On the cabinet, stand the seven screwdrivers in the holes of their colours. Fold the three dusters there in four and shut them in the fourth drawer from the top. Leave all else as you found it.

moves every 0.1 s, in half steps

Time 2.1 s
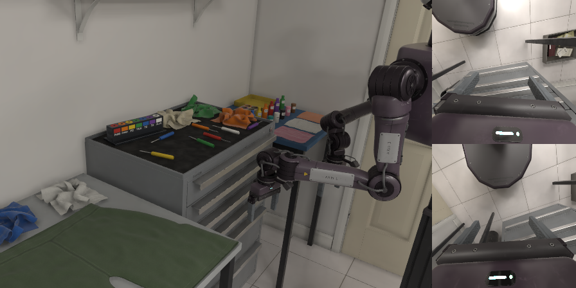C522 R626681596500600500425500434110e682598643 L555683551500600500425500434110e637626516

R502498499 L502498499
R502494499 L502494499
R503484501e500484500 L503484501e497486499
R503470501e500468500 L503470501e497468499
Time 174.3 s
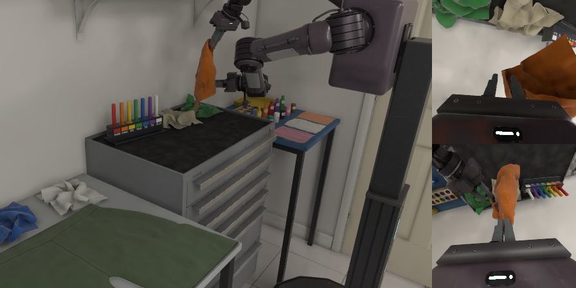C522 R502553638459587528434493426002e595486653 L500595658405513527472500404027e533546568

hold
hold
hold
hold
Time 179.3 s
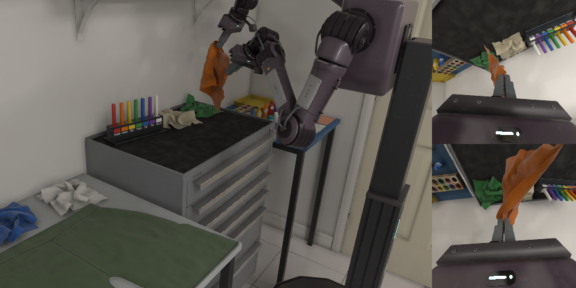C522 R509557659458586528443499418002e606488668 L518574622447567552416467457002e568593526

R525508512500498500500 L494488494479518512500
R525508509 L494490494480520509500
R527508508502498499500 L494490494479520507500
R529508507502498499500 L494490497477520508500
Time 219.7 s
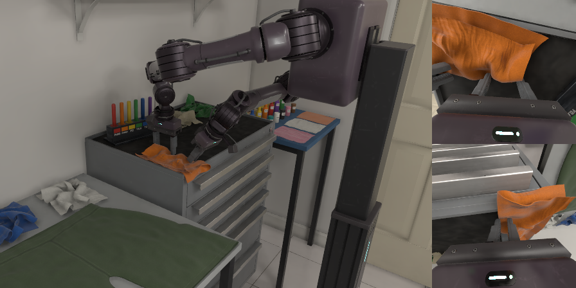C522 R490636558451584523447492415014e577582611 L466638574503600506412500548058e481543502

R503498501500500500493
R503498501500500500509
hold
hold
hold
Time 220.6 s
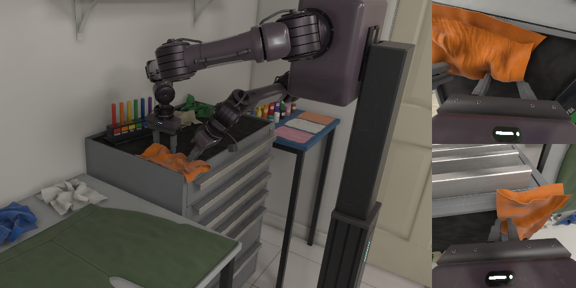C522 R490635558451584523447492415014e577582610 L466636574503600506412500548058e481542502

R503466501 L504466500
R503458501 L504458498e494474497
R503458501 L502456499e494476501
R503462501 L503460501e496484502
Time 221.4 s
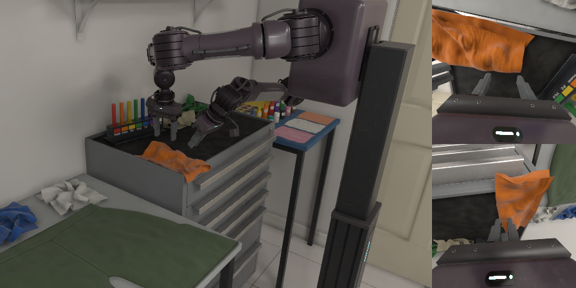C522 R490623558451584523447493415014e580584608 L466624574503600506412500548058e479535500

hold
R503498501
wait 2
R504502498499500503500 L507502496500502500491
R504506498501500506500 L514506492500502500474
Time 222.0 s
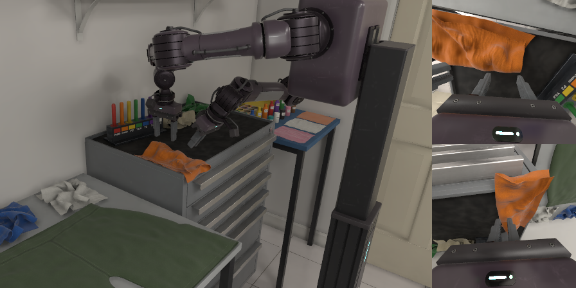C522 R490623558450584523447492416014e579584608 L466624574503600506412500548058e479535500

R503510496504500507500 L518510488498502501500
R503514496505502509500 L521512484498504501460
R504516495506500511500 L523514483498506501460
R505518497503500510500 L523516483498506501460
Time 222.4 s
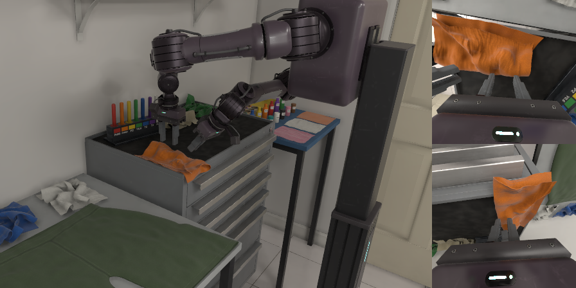C522 R490626557445579527447492415014e575579613 L470627570503600505414500551034e479536497

R504522500502500508500 L518520488
R503524501 L514524492500502500500
R502526499501500502500 L511526494
R502528499 L505526497
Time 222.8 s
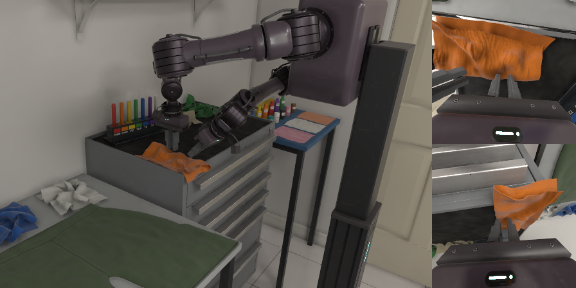C522 R490632557442577528447491415014e572577614 L473633568503600505415500553009e479539496

R503524501e487492498 L501524502
R504518503 L496520505
R503510501 L488510511500500500497
L482502517
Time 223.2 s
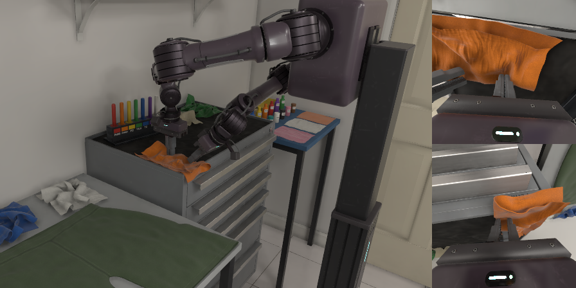C522 R490636557442577528447491415014e570575614 L471637569503600504415500553000e480541498

L478498519500500500508
L476498518
L476498518
L477498517
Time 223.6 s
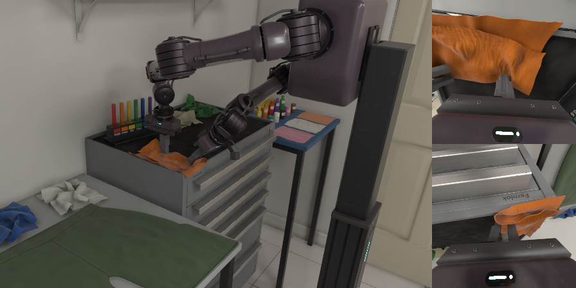C522 R490636557442577528447491415014e570575614 L465638573504600504415501553003e480541504

L477498517
L477498517
L479496516
L479496516
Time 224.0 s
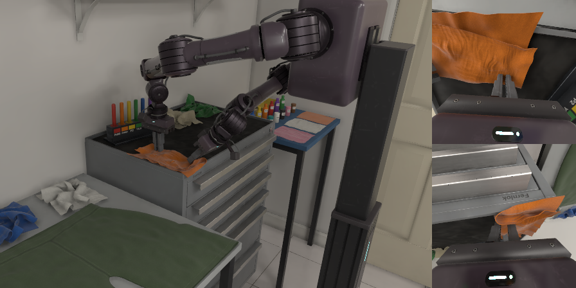C522 R490636557442577528447491415014e570575614 L459637577503600504415501553006e481541510

L479494516
R503498501 L483488514
R504492500 L490478508
R504484500 L498472501
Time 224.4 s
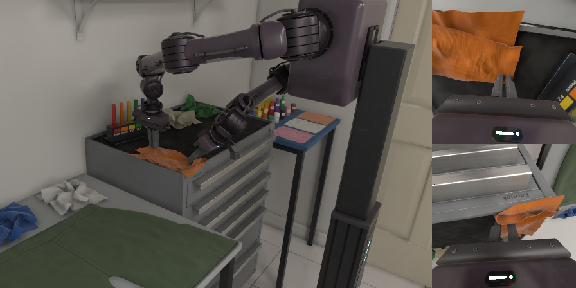C522 R490636557442577528447491415014e571576614 L455635580503600504415501553006e482539514

R504476500 L501470497
R507470501 L502472499e497482504
R507468501 L501474502
R507470501 L500476500
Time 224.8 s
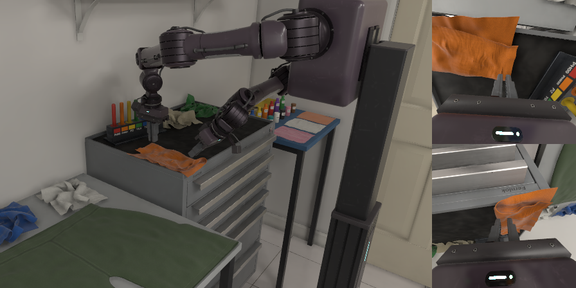C522 R490630556442577528448491415014e572577615 L454629580503600505415500553006e481536513

R505474502 L503478501
R503482501 L503484501e501488506
R503490501 L504492498e500492509
Le501496506
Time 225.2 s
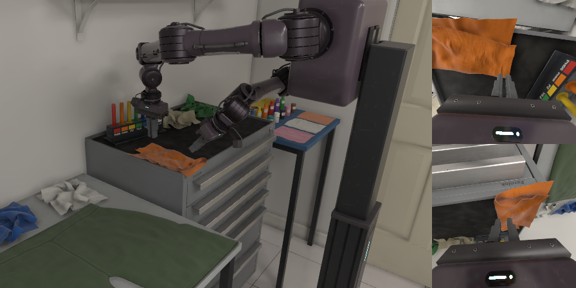C522 R491626557442577528448491415014e573577615 L454626580503600504415500553006e480533513

hold
hold
L504502498
L503506494
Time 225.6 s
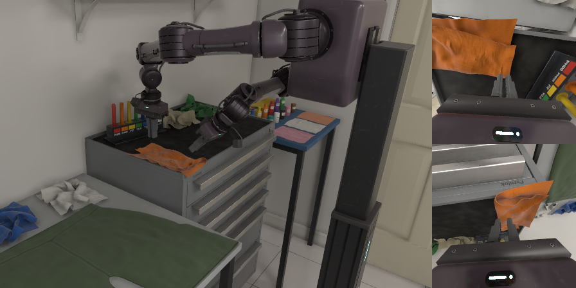C522 R491626557442577528447491415014e573578615 L454626580503600505415500553006e480533512

L503510489
L504514486
L505514488501500502500
L505514488
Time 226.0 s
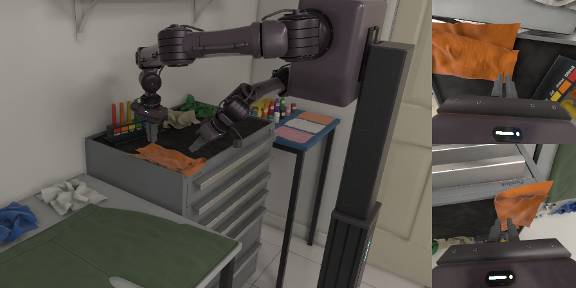C522 R491626557442577528447491415014e573578615 L454630577503600505415500553006e480535510

R504498500 L502516487
L503516489
L503516494
L505518497
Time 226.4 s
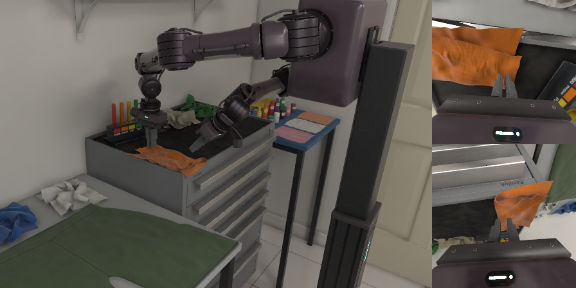C522 R491626556442577528447491415014e573578615 L454634575503600505415500552006e480537509

L505520497
L504518495
L500512491
L497504486
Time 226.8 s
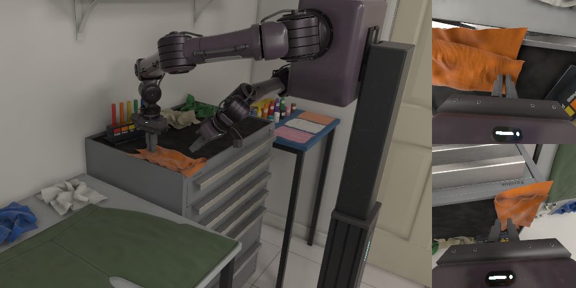C522 R491626557442577528447491415014e573578615 L454638574503600505415500553006e480539508

L495500482
L496500480
L498500483
L499500489
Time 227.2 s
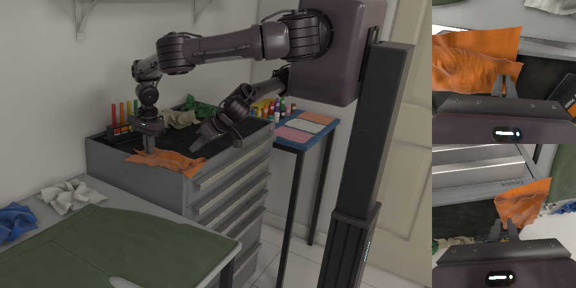C522 R491626556442577528447491415014e573578615 L452638570503600505415500552006e480538505

L502500495
hold
L504500498
hold
L504498498498500501503
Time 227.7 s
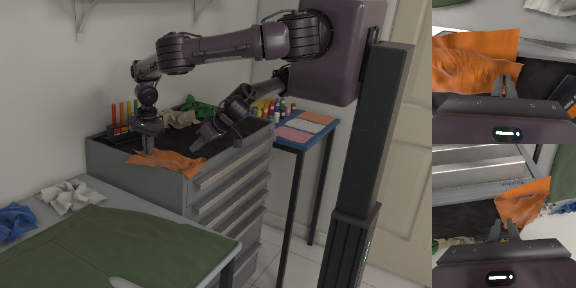C522 R491626557442577528447491415014e573578615 L452638569503600505415500553006e480538505

L504486498
L504468500500498500505
L502448499502494495500
L501436497501490490500e496468497
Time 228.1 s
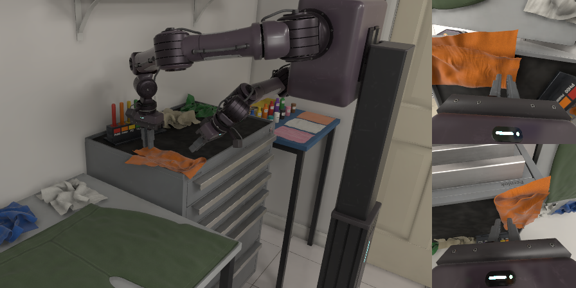C522 R491626556442577528447491415014e573578615 L452630569505600505413502550011e479536503

L500444496501484486500e497466506
L501464493503476480504e496476514
L498478492502474478500e502486515
L495484491502474478500e502490520
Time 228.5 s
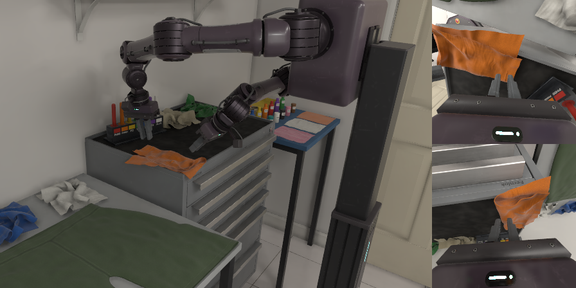C522 R491626557442577528447491415014e573577615 L451623567518598509407514534015e478530503

L498486492504474477500e502492517
L498484492504474477504e501492522
L500484491504474477500e501496522
L498482492502474478500e505496525
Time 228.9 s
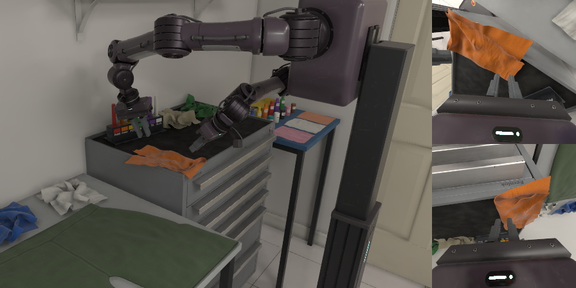C522 R491626556442577528447491415014e573577615 L449620565533593516406530515019e478528505

L498484492502474478500e506498524
L498484492504474477504e505504525
L498484492504474477500e506506527
L498484492502474478500e507506526
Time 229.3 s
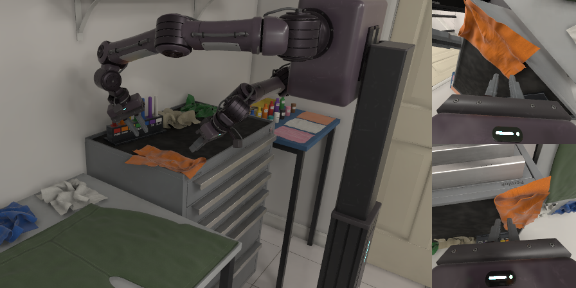C522 R491626557442577528447491415014e573578615 L447617564543587525410544500023e479527508

L498484492502472478500e505506518
L499482494502474478503e505504513
L500482491504474477500e503510510
L498482492504474477500e504516511
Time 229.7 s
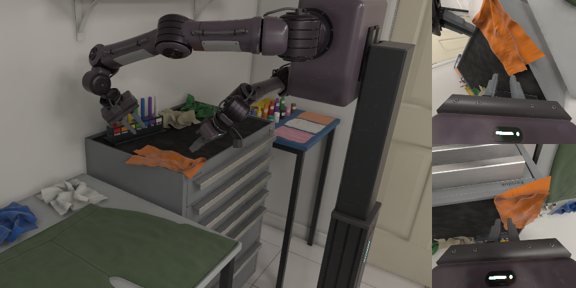C522 R491626557442577528447491415014e573578615 L445613562552577538423561481026e479528509

L498484492502474478500e504518511
L499484494502474478504
L497482495504472477500
L496482493504474477500
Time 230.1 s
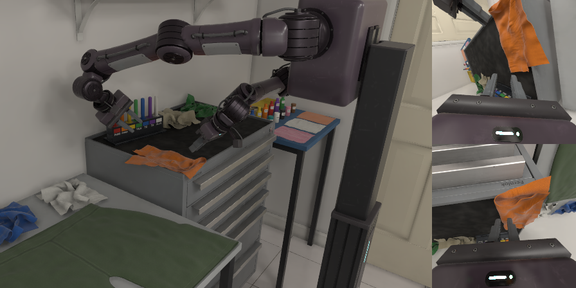C522 R491626557442577528447491415014e573577615 L443609561555566550440574468030e479531509

L495482491503474480500
L495482491503474480503
L497484495503476480500
L500486496502480483500
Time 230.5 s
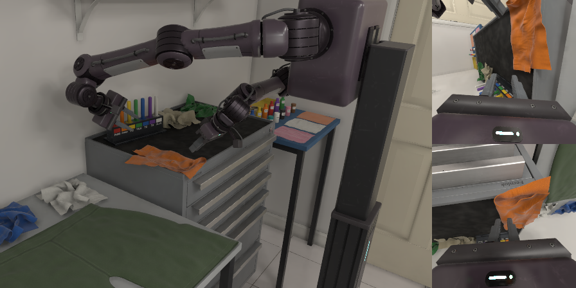C522 R491626556442577528447491415014e573577615 L441606559554557562459582460033e479534507

L501488497502484487500
L503492496502490492500
L504494498500494496500
hold
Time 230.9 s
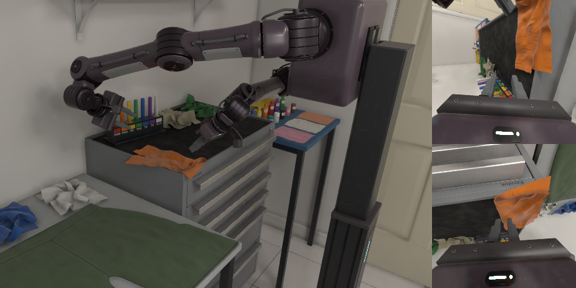C522 R491626556442577528447491415014e573577615 L440605559553553566467585458033e479535505

hold
hold
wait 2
L510496501
hold
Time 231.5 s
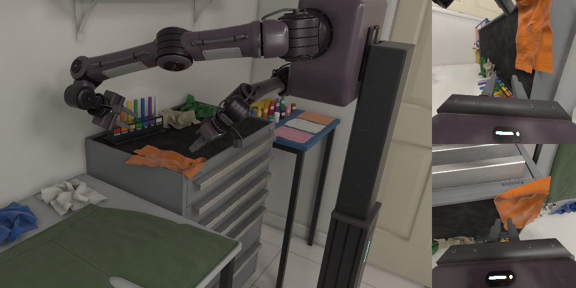C522 R491626557442577528447491415014e573577615 L440605559553553566467585458033e479535506

hold
hold
L506500499
Re501510497 L507506501e502514508
R503496501e503522496 L507514501e502522508
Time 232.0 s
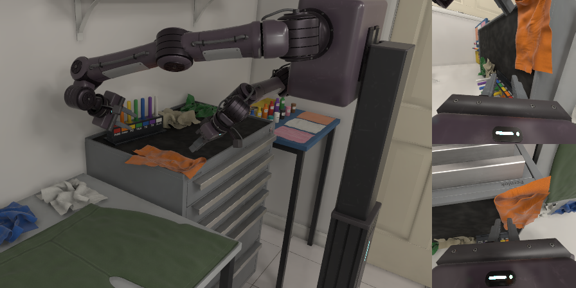C522 R491626556442577528447491415014e574578615 L440606559553553566467585458033e479536506

R503496501e503532494 L507520501e502528504
Re503536494 L504526500e501532502
Re505542493 L504530500e501536502
Re506546490 L507532501e502540504
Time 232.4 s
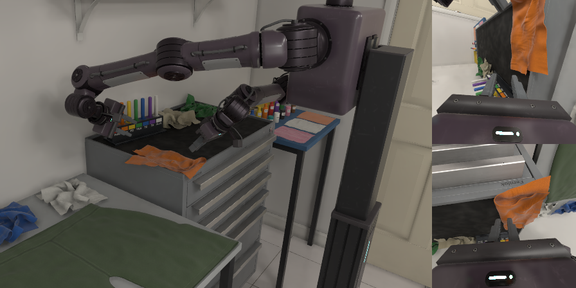C522 R491626557442577528448491415014e575586613 L440611559553554566467584458033e479543506

Re505548488 L507534501e502542504
Re504548486 L507534501e502542504
Re501546486 L506534499e502542504
Re501540486 L506532499e502538504
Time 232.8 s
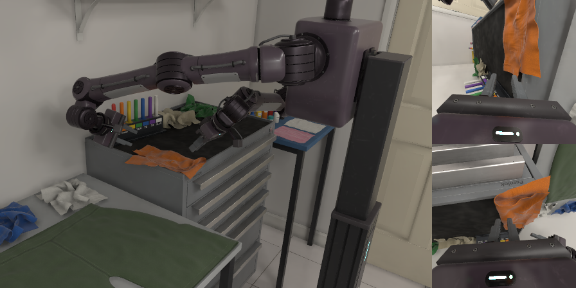C522 R491626556442577528448491415014e576597611 L440621559553553566467585458033e479551506

R503500501e500536488 L507528501e501534502
Re499530489 L507522501e501530502
Re498522492 L504516500e502524504
L504510500e502516504
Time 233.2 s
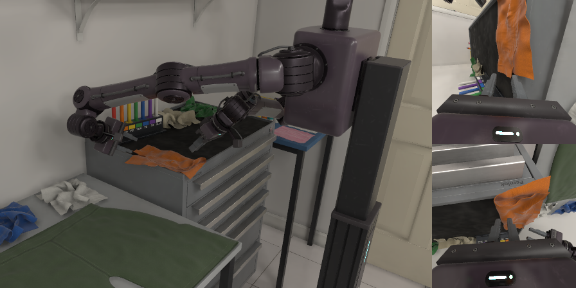C522 R491626556442577528448491415014e577604609 L440627559553553566467585458033e479557506

L507504501
hold
hold
hold
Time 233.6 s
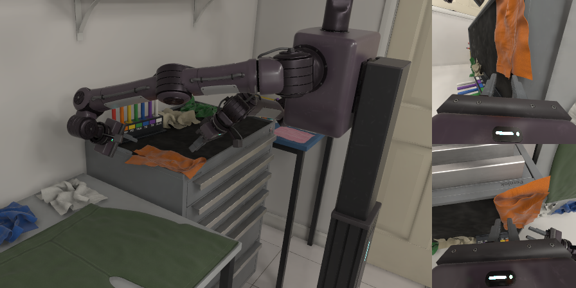C522 R491626556442577528448491415014e577605608 L440627559553553566467585458033e479558506

R502502499500498500500 L505498502501502502500
R501502497501494497503 L505500502499502503500
R501504497499492494500 L505500502496504502500
R502504495499490494506 L505500502497504504497
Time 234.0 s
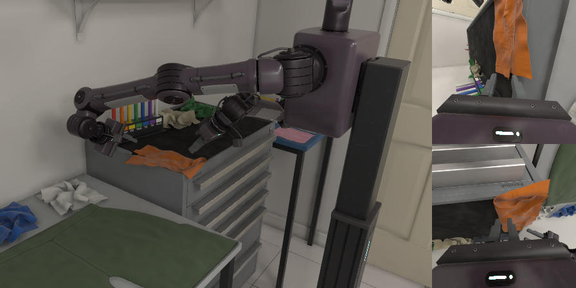C522 R490626556443578525450492413014e578606607 L440628559554555564465584458033e479557507

R500504491501488493500 L505500502497506504500
R499504489501486490505 L504502503496506505500
R500504491499484489500 L504502503496506505500
R501506493500486491500 L504502503497506504500
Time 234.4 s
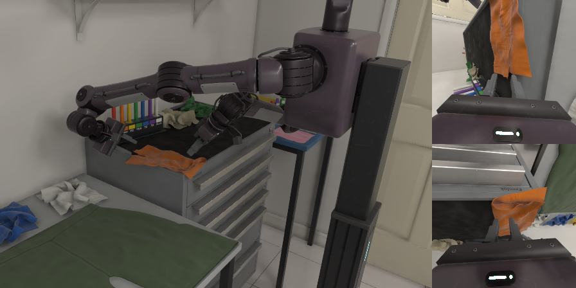C522 R490628554447582519460495409022e580608602 L440629560555558560461582457030e480557508

R500506491500486491500 L506502503496506505500
R498506492500486491505 L506502503496506505497
R501506493500486491500 L504502503496506505500
R501504493500486491500 L504502503497504504500
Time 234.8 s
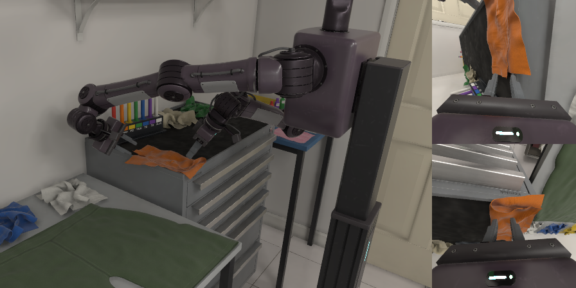C522 R489630552452587513471498404027e581610596 L439630561556562555456579457027e480556510

R502502495 L505500502499502503500
R502500499502498499500e500500504
Re502500512
R504498503500500500500
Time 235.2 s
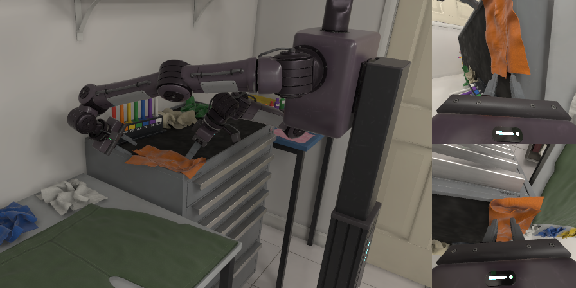C522 R489630551453587512473499404027e582611595 L439630561556562555455578457027e480557511

Re502500508
R504500498500498500503 L506498499498502501500
R502502495500492496500 L504500500497504504500
R499506494501488493500 L504500503496506505496
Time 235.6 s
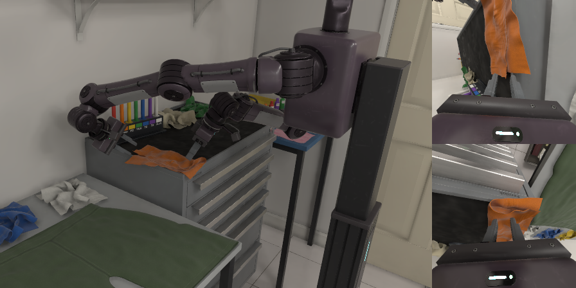C522 R489630551454588511476499403027e583611595 L439630561556563554454578457027e480556511

R502512495499490494500 L505504504494508506500
R503516496500494496500 L507504508494508506500
R503522501 L513502511
R503522501 L519500514e500496500
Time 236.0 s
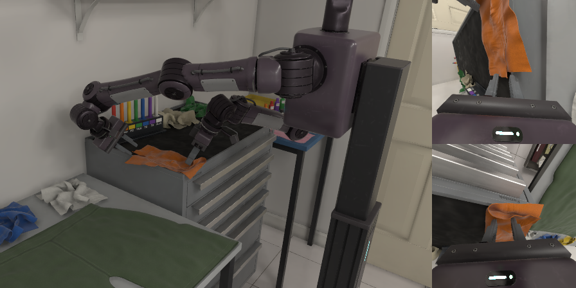C522 R488635550457590509481500402030e583612593 L440632563556567548449574457023e481556514

R503520501 L524502514e497494495
R503514501 L522504511e497498495
L521506509
R503502501 L524508510500502500500
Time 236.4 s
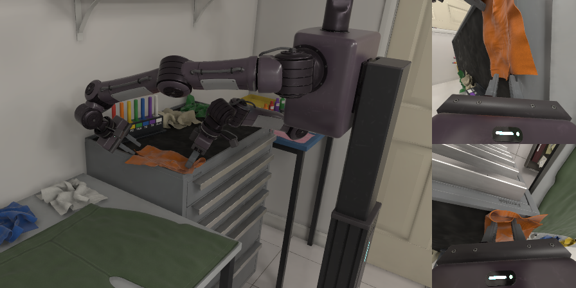C522 R488637550457590509481500402030e584612594 L443633565556567548449574457023e480554512

L525512512
L515504506
L509500500
hold
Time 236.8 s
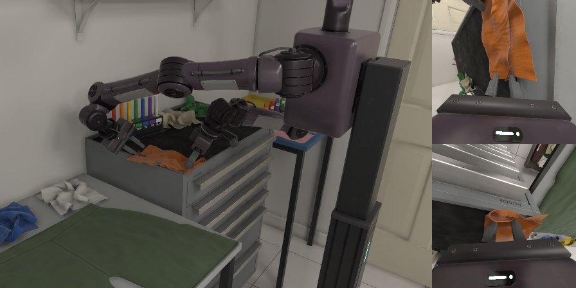C522 R488637550456590508481500402030e584612594 L445634566557567548448574457023e480555512

hold
hold
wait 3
L504498498
hold
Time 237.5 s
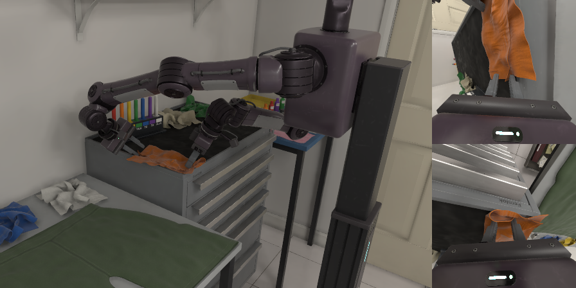C522 R488637550457590509481500402030e584612594 L445634566557567548449574457023e480555512

hold
L504498500500500500477
hold
hold
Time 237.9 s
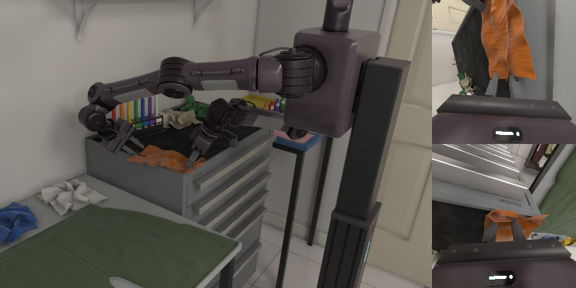C522 R488637550457590509481500402030e584612594 L445634566557567548449574457023e480555512

hold
hold
hold
hold
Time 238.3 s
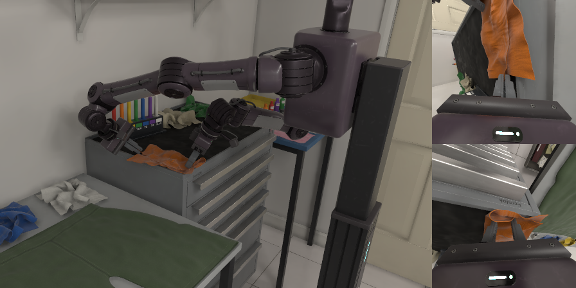C522 R488637550457590509481500402030e584612594 L445634566557567548449574457002e480555512

hold
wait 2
L506492499502498499500
L509484495504496498500
L509478491504494495500
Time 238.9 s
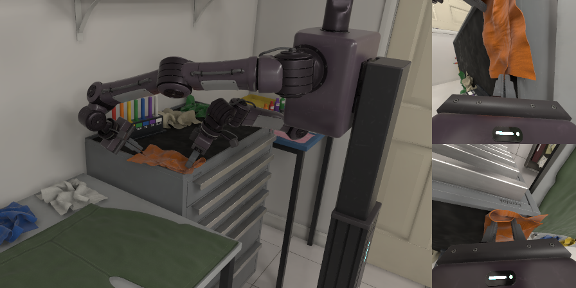C522 R488637550457590509481500402030e584612594 L445633566557566550450575457002e480554510

L510474490505492493500
L509468488508490493500
L511466487509490491500e493492458
L511474483510490490500e493498451
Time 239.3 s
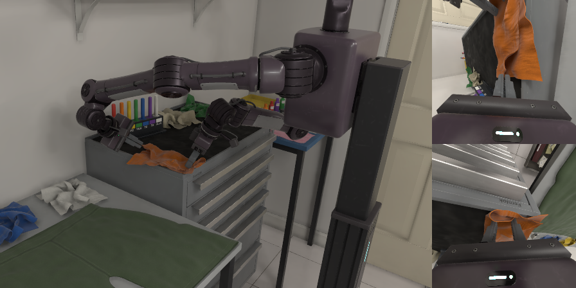C522 R488637550457590509481500402030e584612594 L446627563557560557458580458002e478552502

L509480484510488490500e497504449
L506488483510488490500e502510453
L505494481513488491500
L506500483513488491500
